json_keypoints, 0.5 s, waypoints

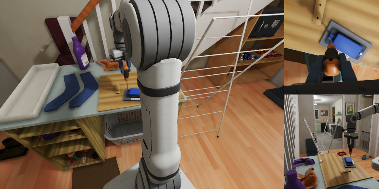R 510 -119 194, -1 -1 -100, -1 -100 1, 27. Camera -8 107 567, 60 -38 -70, -53 -85 0
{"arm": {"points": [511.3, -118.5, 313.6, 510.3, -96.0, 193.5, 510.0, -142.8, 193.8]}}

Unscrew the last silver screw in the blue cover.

{"arm": {"points": [510.0, -120.1, 307.6, 496.4, -107.6, 187.6, 521.7, -134.6, 187.6]}}
